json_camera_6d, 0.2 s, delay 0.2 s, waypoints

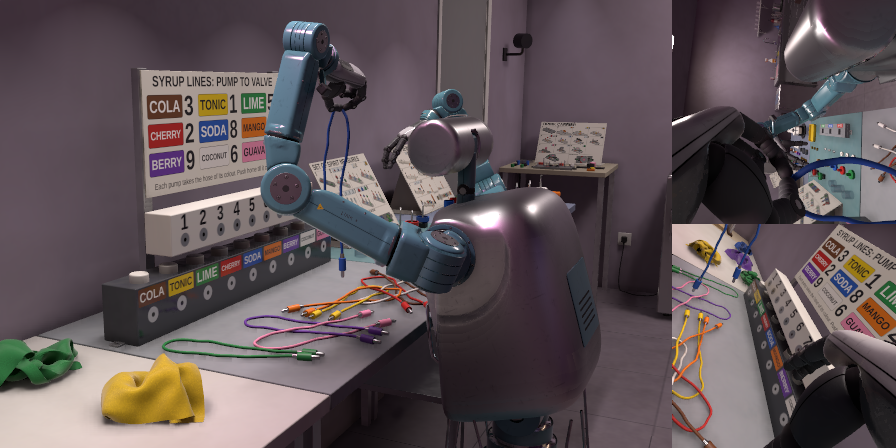R 191 -151 2080, -16 99 6, -88 -11 -47, 96, tips 15 -12 123, 22 105 124, 4 106 125. L 12 -239 1617, -16 62 77, -86 30 -42, 0, tips 18 -37 107, 20 -52 109, 6 -45 63. Base. Camera 520, 0 -98 -18
{"right": {"position": [0.191, -0.151, 2.080], "rotation": [0.456, 0.129, -0.881, -0.876, -0.110, -0.469], "gripper": 0.096, "thumb": [0.015, -0.012, 0.123], "index": [0.022, 0.105, 0.124], "middle": [0.004, 0.106, 0.125]}, "left": {"position": [0.012, -0.239, 1.617], "rotation": [0.491, 0.723, -0.486, -0.857, 0.300, -0.419], "gripper": 0.000, "thumb": [0.018, -0.037, 0.107], "index": [0.020, -0.052, 0.109], "middle": [0.006, -0.045, 0.063]}, "base": [0.000, 0.000, 0.000]}

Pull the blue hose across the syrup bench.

{"right": {"position": [0.191, -0.150, 2.080], "rotation": [0.456, 0.129, -0.881, -0.876, -0.110, -0.469], "gripper": 0.096, "thumb": [0.016, -0.011, 0.123], "index": [0.022, 0.106, 0.124], "middle": [0.004, 0.106, 0.125]}, "left": {"position": [0.012, -0.238, 1.617], "rotation": [0.491, 0.724, -0.485, -0.857, 0.300, -0.419], "gripper": 0.001, "thumb": [0.019, -0.047, 0.102], "index": [0.021, -0.043, 0.103], "middle": [0.006, -0.044, 0.064]}, "base": [-0.001, 0.000, 0.000]}
